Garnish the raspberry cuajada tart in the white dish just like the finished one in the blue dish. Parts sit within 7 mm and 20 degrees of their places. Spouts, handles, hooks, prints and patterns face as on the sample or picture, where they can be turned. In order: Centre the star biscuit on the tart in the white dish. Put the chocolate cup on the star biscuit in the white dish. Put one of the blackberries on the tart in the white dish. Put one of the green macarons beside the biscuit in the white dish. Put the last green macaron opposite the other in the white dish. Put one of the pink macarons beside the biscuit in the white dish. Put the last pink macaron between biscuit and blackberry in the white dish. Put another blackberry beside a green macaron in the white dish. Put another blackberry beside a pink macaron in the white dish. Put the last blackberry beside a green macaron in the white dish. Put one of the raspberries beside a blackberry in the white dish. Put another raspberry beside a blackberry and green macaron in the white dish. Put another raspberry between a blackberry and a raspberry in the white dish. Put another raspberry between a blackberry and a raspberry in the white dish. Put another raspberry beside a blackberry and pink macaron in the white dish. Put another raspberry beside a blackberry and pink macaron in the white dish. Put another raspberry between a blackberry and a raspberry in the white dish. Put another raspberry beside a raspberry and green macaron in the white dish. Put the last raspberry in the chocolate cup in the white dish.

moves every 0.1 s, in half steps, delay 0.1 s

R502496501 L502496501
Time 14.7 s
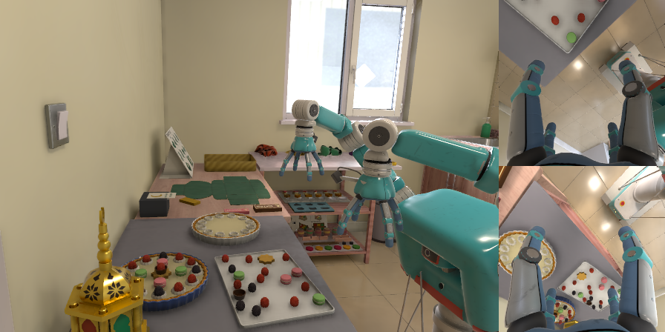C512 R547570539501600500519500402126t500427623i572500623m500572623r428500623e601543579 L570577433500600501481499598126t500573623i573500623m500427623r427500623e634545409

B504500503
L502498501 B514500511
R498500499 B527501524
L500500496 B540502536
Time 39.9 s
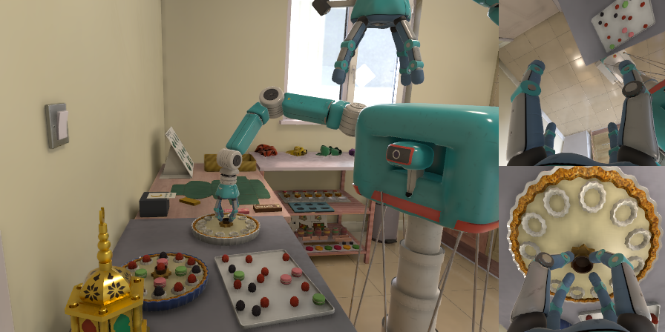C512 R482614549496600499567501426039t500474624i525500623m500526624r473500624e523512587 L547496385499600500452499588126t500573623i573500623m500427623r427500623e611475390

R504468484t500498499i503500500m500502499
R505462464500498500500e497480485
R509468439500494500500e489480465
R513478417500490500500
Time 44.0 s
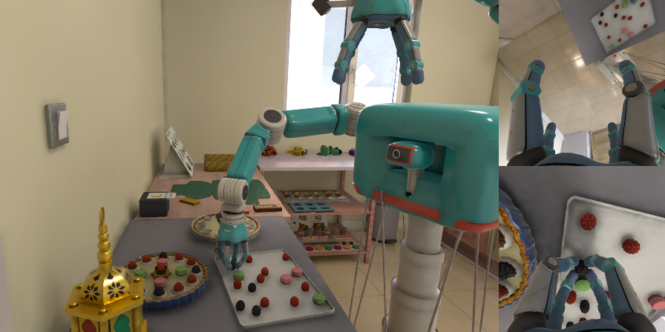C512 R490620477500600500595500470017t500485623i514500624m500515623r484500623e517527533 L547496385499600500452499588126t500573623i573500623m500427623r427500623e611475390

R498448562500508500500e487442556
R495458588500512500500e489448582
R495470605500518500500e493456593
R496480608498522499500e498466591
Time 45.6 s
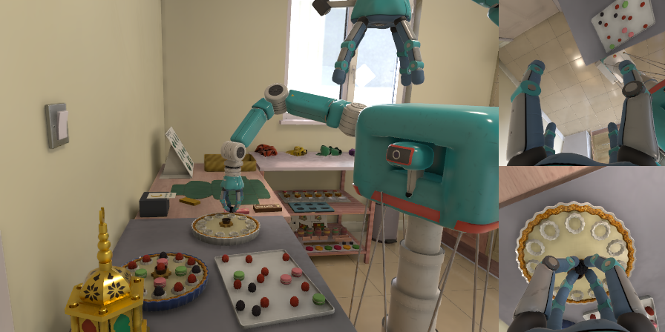C512 R486609563500600500555500416017t500485623i514500624m500515623r484500623e531509598 L547496385499600500452499588126t500573623i573500623m500427623r427500623e611476390

R499508546
R500512527
R500506513
R500500504
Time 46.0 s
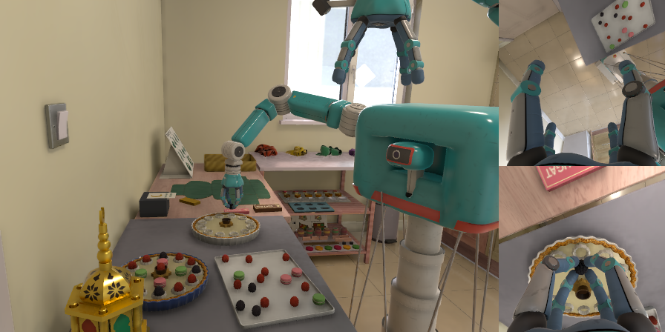C512 R486611572500600500554500416017t500485623i514500624m500515623r484500623e533510601 L547496385499600500452499588126t500573623i573500623m500427623r427500623e611476390

hold
hold
hold
hold
R503516499
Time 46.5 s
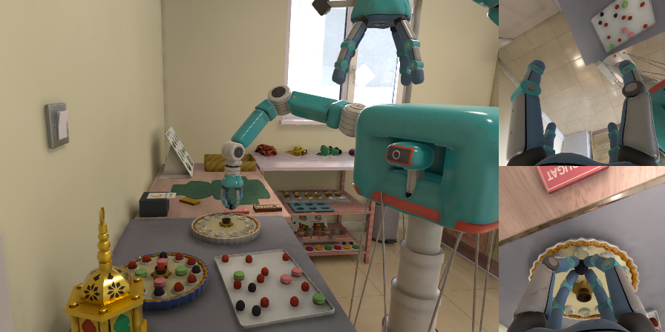C512 R486611572500600500554500416017t500485623i514500624m500515623r484500623e533510601 L547496385499600500452499588126t500573623i573500623m500427623r427500623e611476390

R503534499
R502534501
R500520500
R502508501
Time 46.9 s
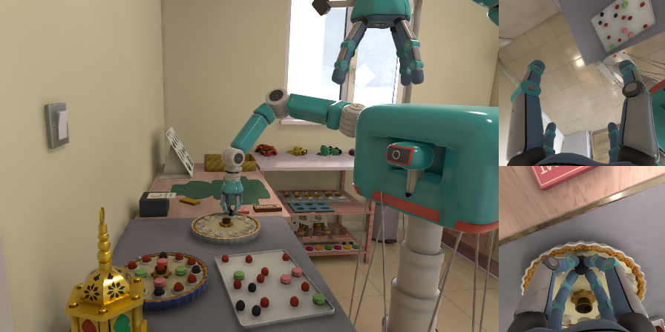C512 R486618572500600500554500416017t500485623i514500624m500515623r484500623e530514599 L547496385499600500452499588126t500573623i573500623m500427623r427500623e611476390

hold
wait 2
Rt500501500i497499499m500497499r502499500
Rt500499500i499500500m500499500r501500500
R500496500t500498500i502500500m500502500r498500500
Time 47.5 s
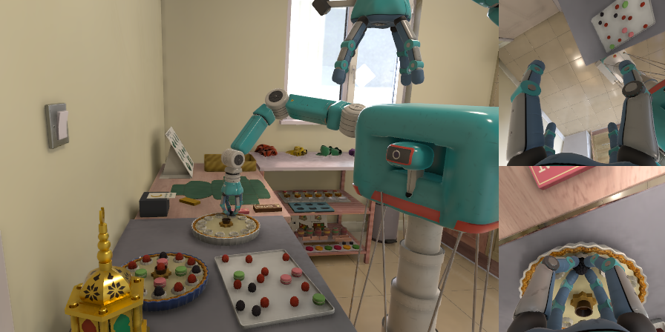C512 R486619572500600500554500416017t500485623i514500624m500515624r483500623e530514599 L548496385499600500452499588126t500573623i573500623m500427623r427500623e611476390

R502494501t500497500i503500500m500503500r497500500
R502492501t500496500i504500500m500504500r496500500
R502488501t500492500i510500500m500508500r492500500
R501482498t500488500i514500499m500513499r488500500
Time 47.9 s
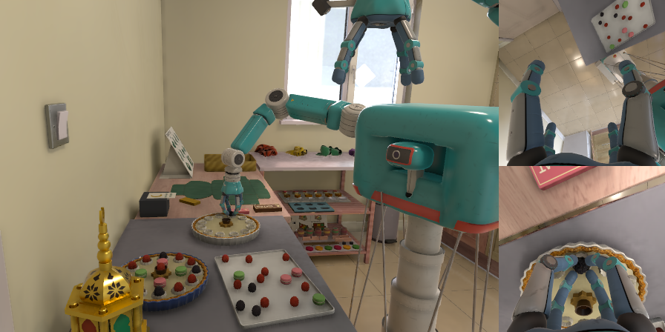C512 R486618572500600500554500416024t500481623i517500624m500519624r480500623e531513599 L547496385499600500452499588126t500573623i573500623m500427623r427500623e611476390

R502474496r491500500e505484503
R503464481m500507500e500482496
R506460458i504500500m500503500
R510468429r499500500
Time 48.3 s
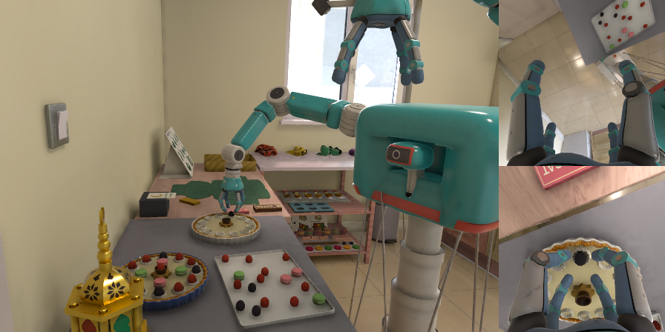C512 R486612569500600500554500416046t500470623i529500623m500529623r471500623e531510599 L548496385499600500452499588126t500573623i573500623m500427623r427500623e611476390

R511480409
R511488395
R513494392e464496434
R513496392
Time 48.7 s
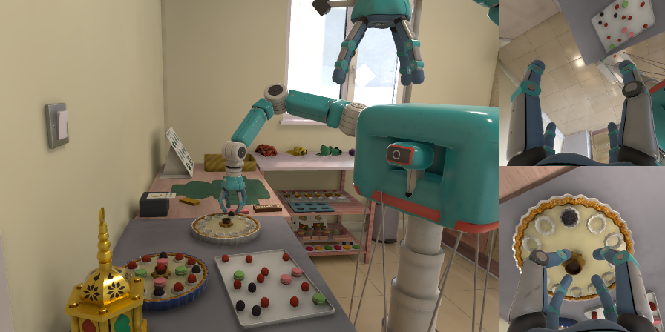C512 R488608549500600500554501416047t500470623i530500623m500530623r470500623e525509588 L547496385499600500452499588126t500573623i573500623m500427623r427500623e611476390

R513496392
R513498392
R513498392
R515496393e479506417
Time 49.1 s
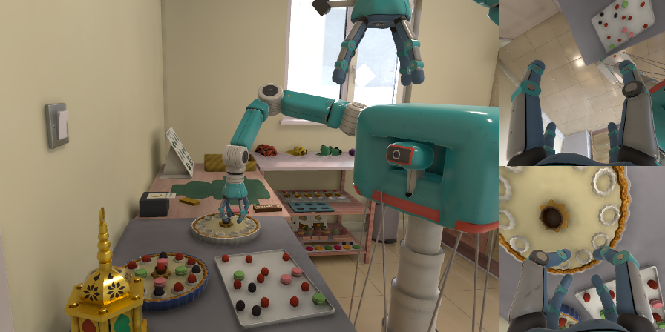C512 R490608525500600501554501416047t500470623i530500623m500530623r470500623e518511572 L547496385499600500452499588126t500573623i573500623m500427623r427500623e611476390

R515496393e484506413
R513496392e488514410
R512498394e493520413
R512498394e498520407
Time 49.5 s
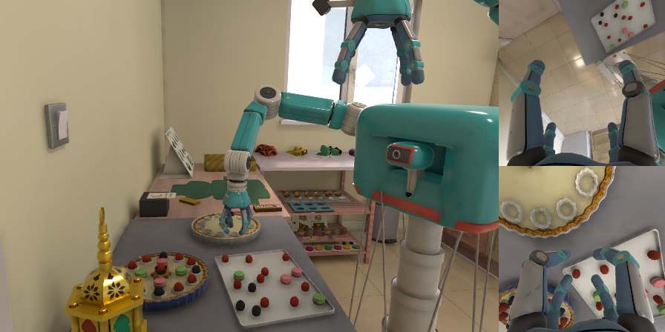C512 R492608501500600501554501416047t500470623i530500623m500530623r470500623e515513553 L547496385499600500452499588126t500573623i573500623m500427623r427500623e611475390

R513500392e505522408
R512504394e509532412
R512514403e516536416
R511526422e518540426
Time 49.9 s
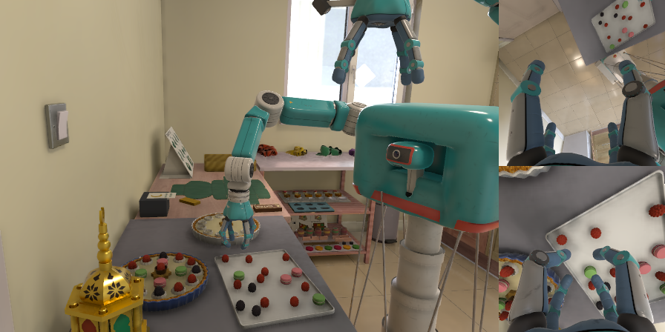C512 R494610478500600501554501416047t500470623i530500623m500530623r470500623e517520533 L548496385499600500452499588126t500573623i573500623m500427623r427500623e611476390

R509530444e517540446
R505530469e512534463
R501522489
R501512498
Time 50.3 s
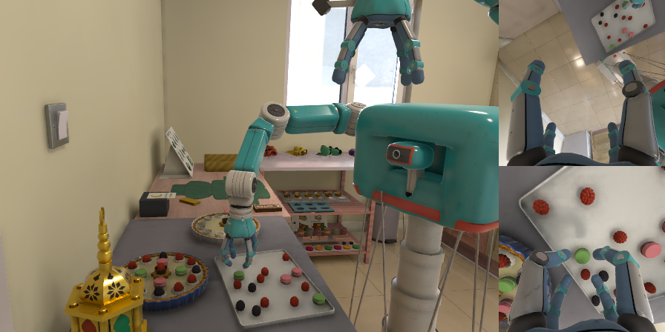C512 R495616467500600501554501416047t500470623i530500623m500530623r470500623e520527525 L548496385499600501452499588126t500573623i573500623m500427623r427500623e611476390

hold
hold
hold
R502516501t500505500i495500500m500495500r505500500
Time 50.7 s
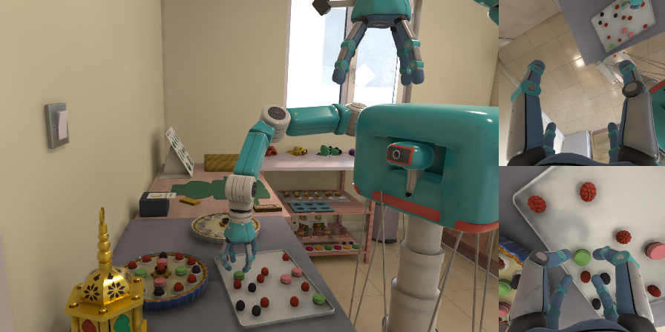C512 R495617467499600500554501416047t500470623i530500623m500530623r470500623e520527524 L547496385499600500452499588126t500573623i573500623m500427623r427500623e611475390

R502534501
R504536502m500495500r505500500
R502522501t500505500i495500500m500495500r505500500
R502510501t500505500i495500500m500495500r505500500
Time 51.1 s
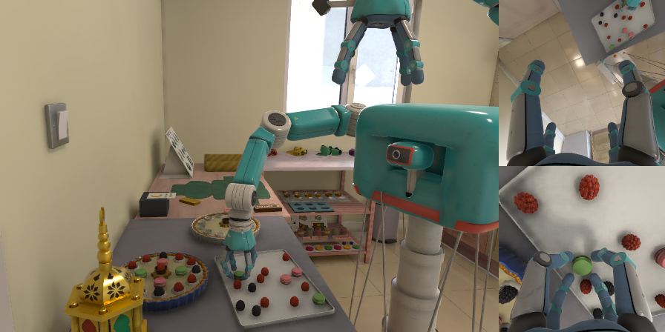C512 R495624467500600501554501416036t500475623i525500623m500525623r475500623e520532523 L547496385499600500452499588126t500573623i573500623m500427623r427500623e611475390

Ri495500500m500495500r505500500
Rt500505500i495500500m500495500r505500500
Rt500505500i495500500m500495500r505500500
Rt500503500i495500500m500499500r503500500
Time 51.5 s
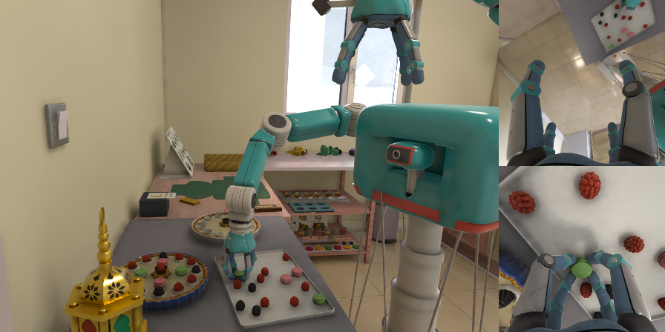C512 R495625467499600500554501416027t500480624i520500624m500521624r480500624e521533523 L547496385499600500452499588126t500573623i573500623m500427623r427500623e611475390

Rt500502499i496500498m500495498r505500498
Rt500503498i495500497m500493497r506500497
R500494500
R502484501
R501474503m500495498
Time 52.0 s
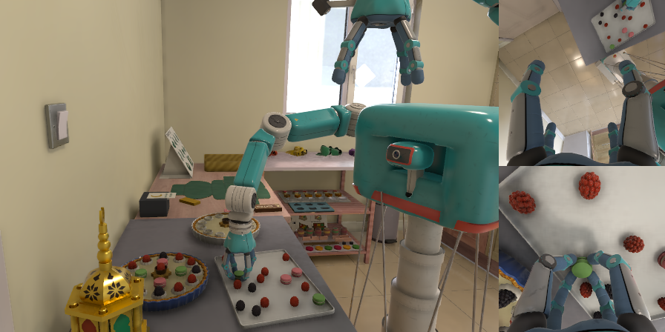C512 R495624467500600501554501416026t500480623i520500623m500520623r480500623e520532523 L547496385499600500452499588126t500573623i573500623m500427623r427500623e611475390

R496460512
R493450526
R485450551e482452552
R477456576e481452564
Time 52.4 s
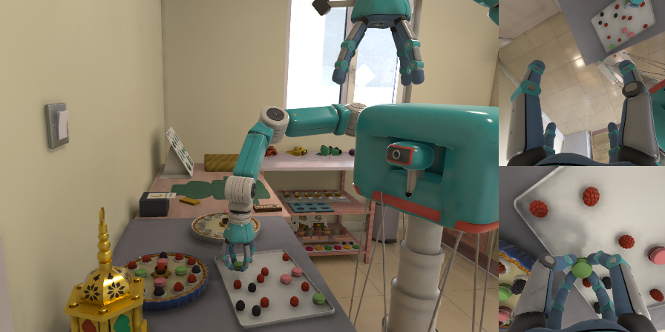C512 R494616471499600500554501416026t500481623i520500623m500520623r480500623e518524530 L547496385499600501452499588126t500573623i573500623m500427623r427500623e611476390

R471468591501498498500e482462579
R470478597500496500500e486476580
R469488599500496500500e492480581
R469492599500496500500e496484577
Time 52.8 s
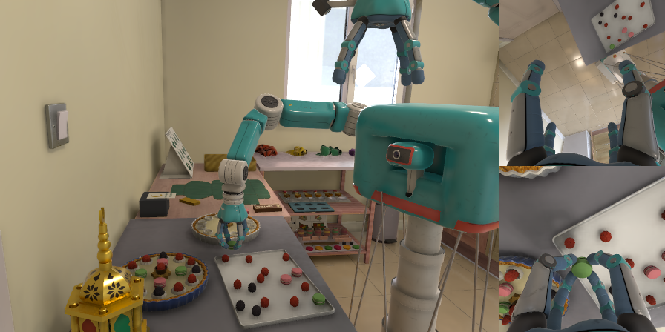C512 R488610491499600500555501417026t500481623i520500623m500520623r480500623e515517548 L547496385500600500452499588126t500573623i573500623m500427623r427500623e611475390

R468496601501496498500e500492574
R468496601500496500500
R468498603500496500500
R468496601500496500500
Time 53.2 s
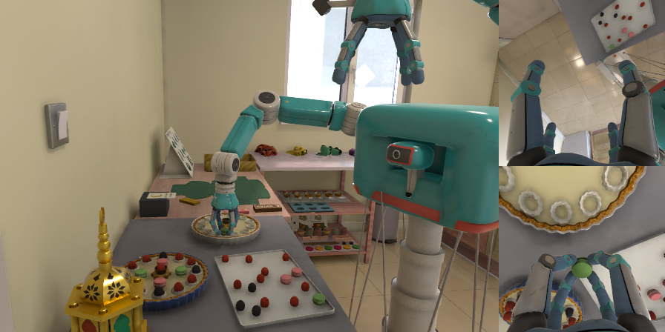C512 R481610513500600500558500418026t500481623i520500623m500520623r480500623e516516564 L547496385499600501452499588126t500573623i573500623m500427623r427500623e611475390

R469496599500496500500e512496560
R468496598502496501500
R469498596
R472500594500498500500
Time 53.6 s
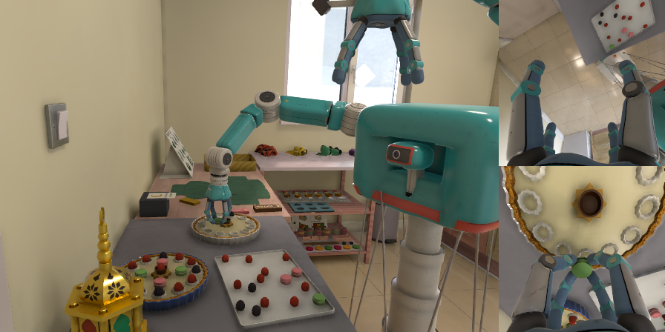C512 R474610535500600501560501420026t500481623i520500623m500520623r480500623e519516577 L548496385499600500452499588126t500573623i573500623m500427623r427500623e611475390

R477500576
R482502561
R488508541
R493510523
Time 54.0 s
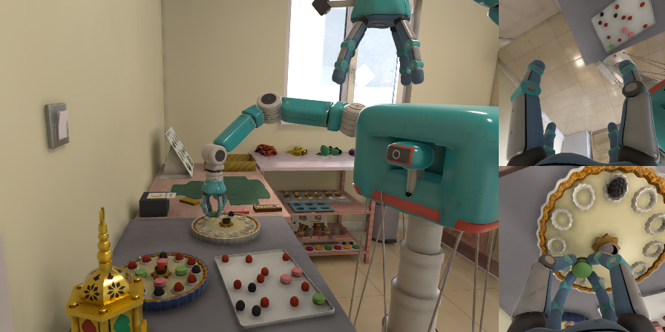C512 R470611550500600500561500421026t500481623i520500623m500520623r480500623e521518583 L548496385499600500452499588126t500573623i573500623m500427623r427500623e611475390

R497506510
hold
hold
R502516501e497506492
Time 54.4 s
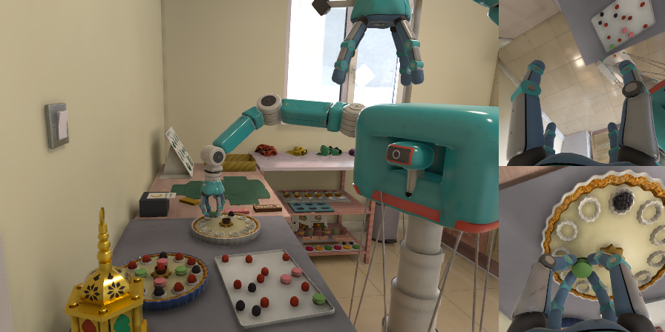C512 R469612552500600500561500421026t500481623i520500623m500520623r480500623e521519583 L547496385499600500452499588126t500573623i573500623m500427623r427500623e611475390

R502532501e493518487
R503530499e495518488
R503520499
R502510501
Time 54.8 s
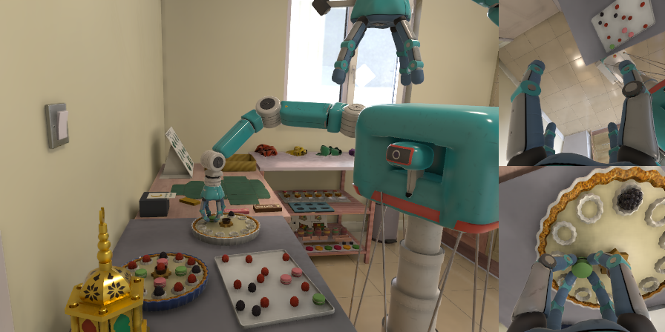C512 R469618552500600500561500421026t500481623i520500623m500520623r480500623e520522581 L547496385499600500452499588126t500573623i573500623m500427623r427500623e611476390

hold
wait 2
R502496501t500502499i498500499m500497499r503500499
R502494501t500499500i499500500m500499500r501500500
Rt500498500i501500500m500502500r498500500
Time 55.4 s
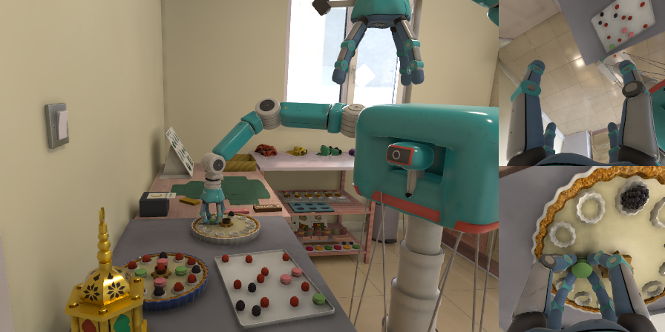C512 R469619552500600500561500421026t500480623i520500623m500520623r480500623e520523581 L547496385499600500452499588126t500573623i573500623m500427623r427500623e611476390

Rt500497500i503500500m500503500r497500500
R502492501t500496500i504500500m500504500r496500500
R502488501t500492500i508500500m500508500r492500500
R502480501t500493500i508500500m500508500r492500500
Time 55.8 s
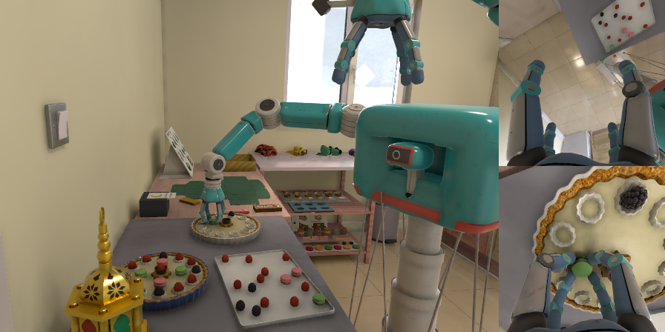C512 R469618552500600500561500421033t500476623i523500623m500523624r477500624e520522581 L547496385499600500452499588126t500573623i573500623m500427623r427500623e611476390

R504472497
R514462482
R529460461t500499500
R545468438500502500500e499468488
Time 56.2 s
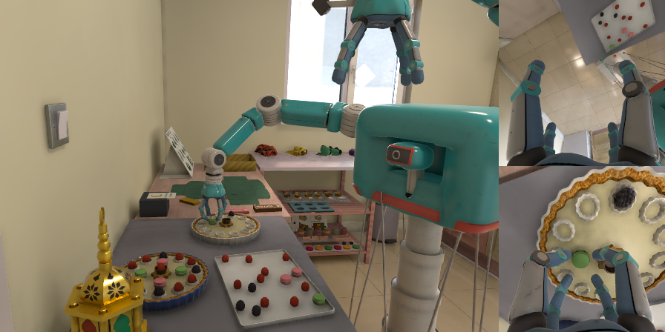C512 R471612549500600500561500421046t500470623i530500623m500530623r470500624e521517583 L547496385500600500452499588126t500573623i573500623m500427623r427500623e611476390

R558480422500504500500e493472474
R564488411500506500500e491480466
R566494410500508500500e488488458
R566496410500508500500e488490453
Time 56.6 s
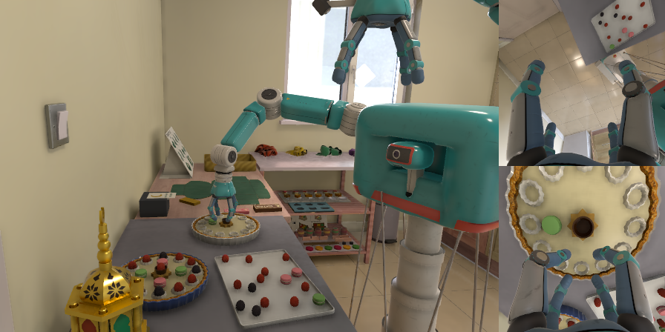C512 R483609531499600500558501419047t500470623i530500623m500531624r470500624e519512576 L548496385499600500452499588126t500573623i573500623m500427623r427500623e611476390

R566496410500508500500e487494446
R566498410498510499500e488496440
R567498409498512499500e490494432
R566498410500512500500
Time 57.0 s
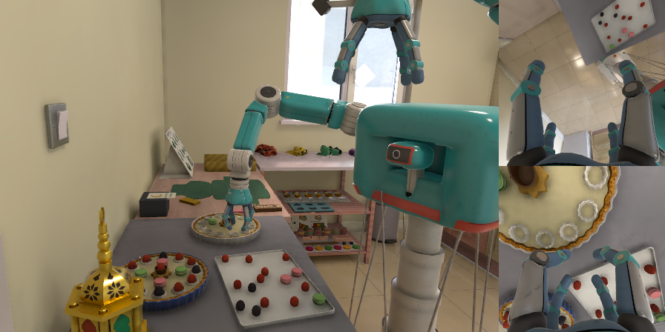C512 R497609512500600500552501415047t500470623i530500623m500531624r470500624e516511563 L547496385499600501452499588126t500573623i573500623m500427623r427500623e611476390

R567496409500512500500
R566496410498512499500
R566496410498514499500e504502419
R566498410500512500500e509502412
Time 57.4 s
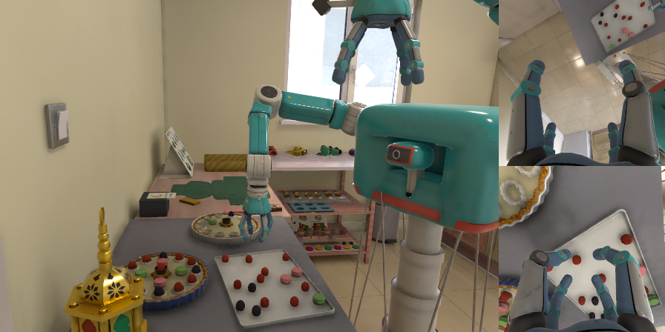C512 R510609491500600500544500410047t500470623i530500623m500531624r470500624e516511546 L547496385499600500452499588126t500573623i573500623m500427623r427500623e611475390

R566498410500512500500e514506411
R564496409500512500500
R564496409500510500500
R566498410498508499500
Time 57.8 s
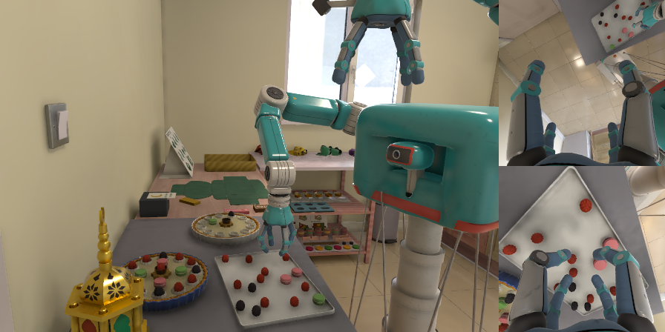C512 R524609471499600501536501407047t500470623i530500623m500531624r470500624e519513527 L547496385499600500452499588126t500573623i573500623m500427623r427500623e611475390

R566498410498508499500e536514417
R565502412500508500500e543518416 Le499500502
R561506417e542524423
R551516432500502500500e542530436
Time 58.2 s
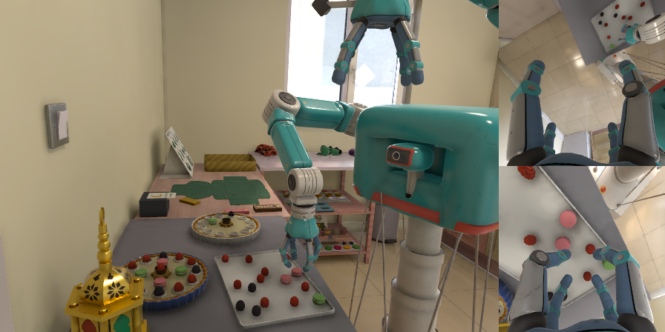C512 R538609451500600501531501405047t500470623i530500623m500531624r470500624e528518509 L547496385500600500452499588126t500573623i573500623m500427623r427500623e611475390

R540526449498502499500
R523526469
R511524488
R504512497
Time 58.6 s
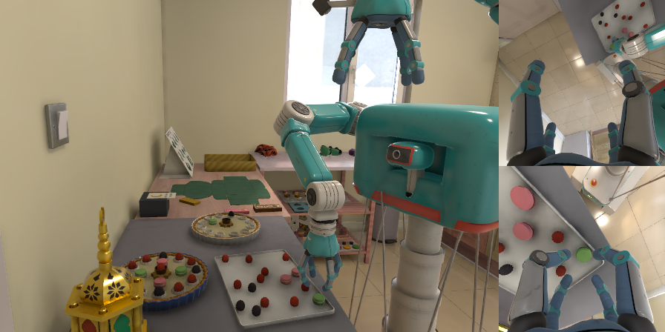C512 R544615441500600500530500405047t500470623i530500623m500531624r470500624e533524501 L547496385499600500452499588126t500573623i573500623m500427623r427500623e611475390

hold
R502498501
hold
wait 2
R502516501t500505500i495500500m500494500r506500500
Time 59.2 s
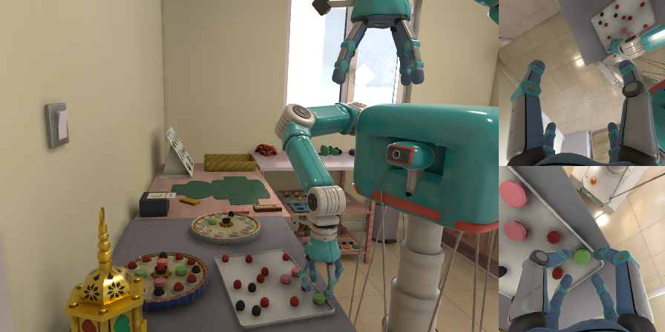C512 R545617441500600500530500405047t500470623i530500623m500531624r470500624e533525501 L547496385499600500452499588126t500573623i573500623m500427623r427500623e611475390

R501534503
R501534503t500505500m500494500r506500500
R500524500t500505500i495500500m500494499r506500499
Rt500505500i495500500m500494499r506500499
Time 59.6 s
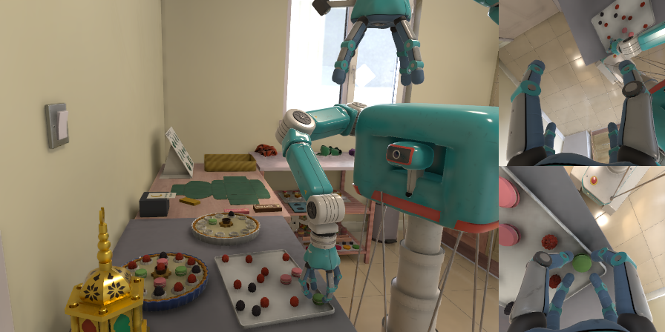C512 R544623441500600500530500405037t500475623i526500623m500525624r475500624e534530501 L547496385499600500452499588126t500573623i573500623m500427623r427500623e611475390

Rt500505500m500494500r506500500
Rt500505500i495500500m500495500r505500500
Rt500503500i495500500m500498500r505500500
Rt500500499i495500500m500500499r500500499
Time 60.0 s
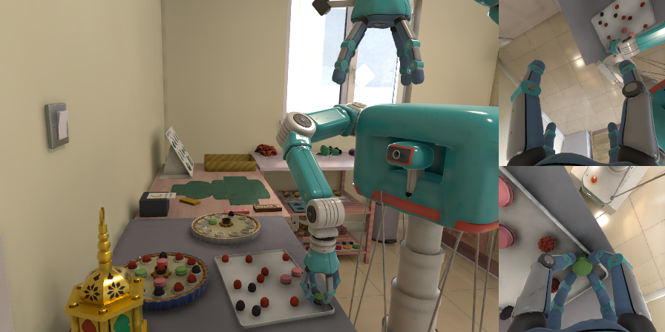C512 R545624441500600500530500405027t500480624i521500623m500521624r480500624e534530501 L547496385499600500452499588126t500573623i573500623m500427623r427500623e611475390

Rt500504498i496500498m500494497r506500497
Rt500505498i496500497m500493497r507500497
R500496500m500493498
R502484501i496500498r506500498
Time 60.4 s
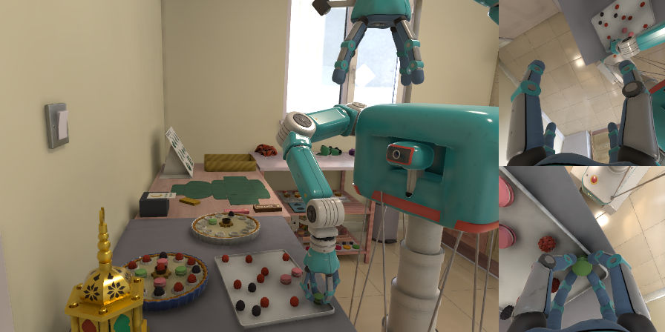C512 R544624441500600500530500405026t500480623i521500623m500520623r481500623e534530501 L547496385499600500452499588126t500573623i573500623m500427623r427500623e611475390

R501472503
R495458513m500494498e488464510
R487448529e479448523
R474450554500498500500
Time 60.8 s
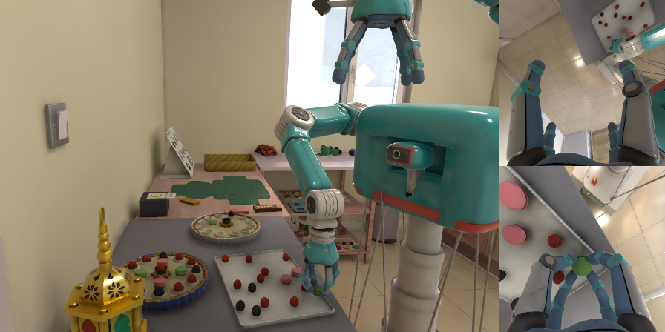C512 R543616444500600500530500405026t500480623i521500623m500520623r481500623e531523504 L547496385500600500452499588126t500573623i573500623m500427623r427500623e612475390

R463458576
R458470591500496500500
R455480596500494500500
R454488598502492501500e466468584
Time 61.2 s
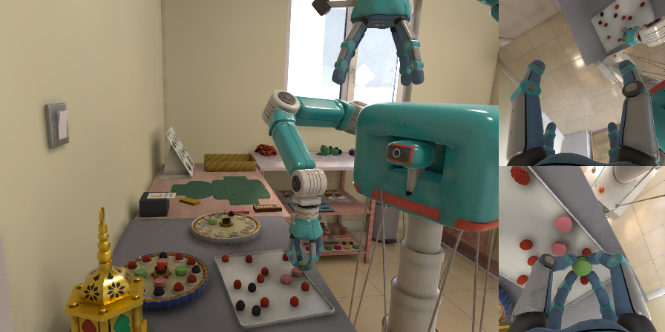C512 R534609463500600500533500406026t500480623i521500623m500520623r481500623e522514520 L547496385500600501452499588126t500573623i573500623m500427623r427500623e612475390

R454494598502492501500e472472585
R452496597500490500500e476482587
R452496599500490500500e480486591
R454498598503490499500e487488588
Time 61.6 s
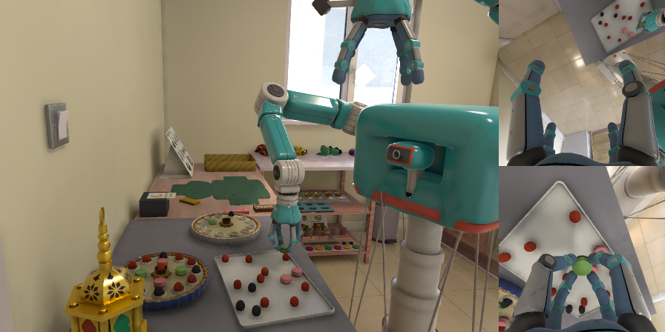C512 R524609484500600500539500408026t500480623i521500623m500520623r481500623e517509539 L547496385499600500452499588126t500573623i573500623m500427623r427500623e611475390

R454498598503490499500e492488590
R452496597500490500500e497492593
R452498599500490500500e503490589
R452498599502490501500
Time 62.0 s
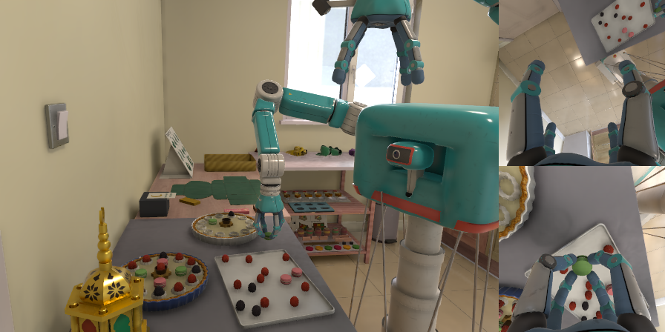C512 R513609508500600500547500412026t500480623i521500623m500520623r481500623e517507559 L547496385499600500452499588126t500573623i573500623m500427623r427500623e611475390

R453496595501492503500
R454498598500492500500
R454498598500494500500
R453496595500494500500e523496568
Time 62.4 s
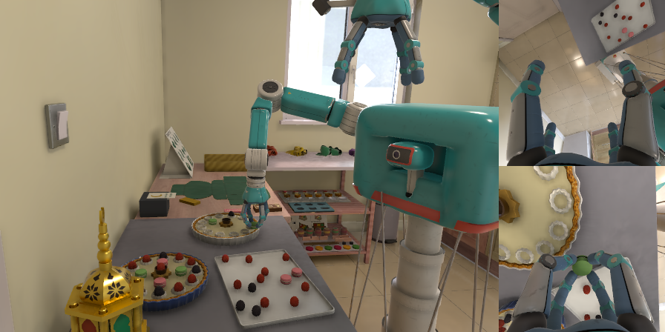C512 R504609527500600500551500414026t500480623i521500623m500520623r481500623e521507578 L547496385499600500452499588126t500573623i573500623m500427623r427500623e611475390

R456498590e525502565
R461500576e524514559
R469504565502498501500
R480506544
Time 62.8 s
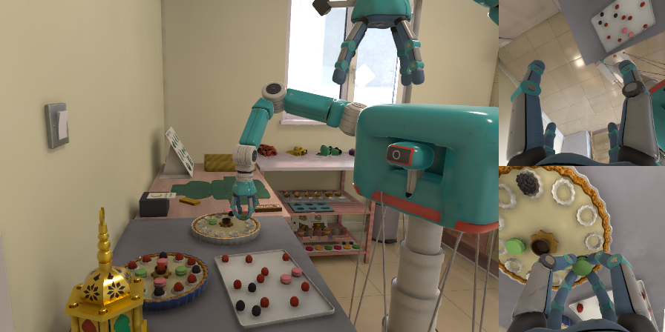C512 R496610544500600500553500415026t500480623i521500623m500520623r481500623e526508590 L547496385499600500452499588126t500573623i573500623m500427623r427500623e611475390

R490510524
hold
hold
hold
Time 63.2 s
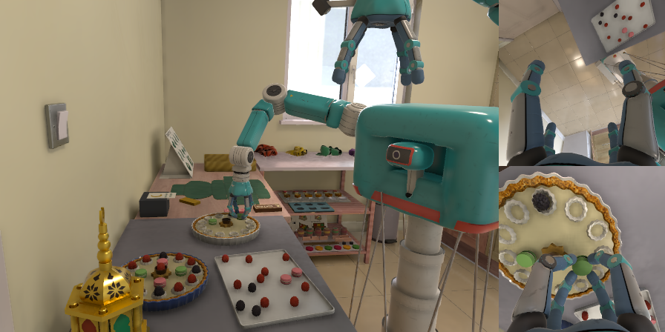C512 R495611547500600501553501416026t500480623i521500623m500520623r481500623e526509591 L547496385499600500452499588126t500573623i573500623m500427623r427500623e611475390

hold
hold
R500516500
R501534498
R500532500
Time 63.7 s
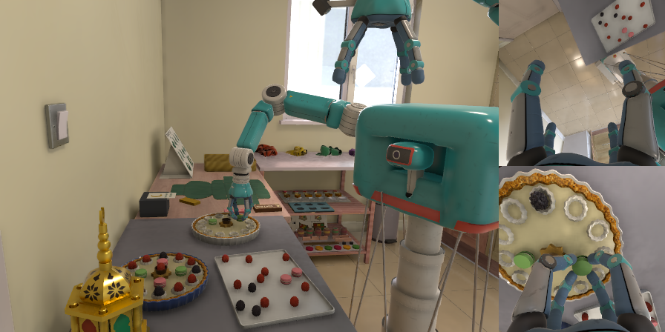C512 R495615547500600501554501416026t500480623i521500623m500520623r481500623e525511589 L548496385499600500452499588126t500573623i573500623m500427623r427500623e611475390

R502520501
R502510501
hold
hold
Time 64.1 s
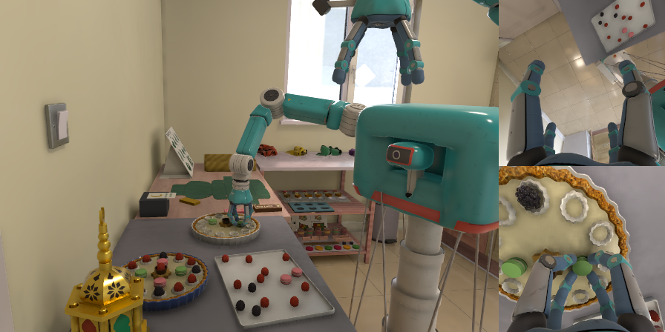C512 R494618547500600501553501416026t500480623i521500623m500520623r481500623e524513588 L548496385499600500452499588126t500573623i573500623m500427623r427500623e611475390

hold
R502496501t500502499i498500499m500497499r503500499
R502494501t500499500i499500500m500499500r501500500
Rt500498500i502500500m500502500r498500500
Rt500497500i503500500m500503500r497500500
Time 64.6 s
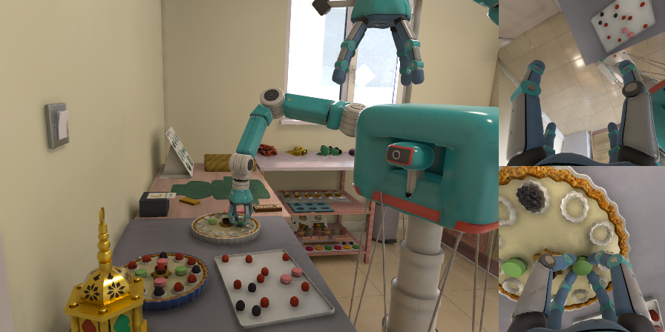C512 R494618547500600501553501416028t500479623i521500623m500521624r480500624e524513588 L548496385499600500452499588126t500573623i573500623m500427623r427500623e611475390

R502494501t500496500i504500500m500504500r496500500
R502488501t500492500i508500500m500508500r492500500
R502480501t500493500m500508500r492500500
R504474497
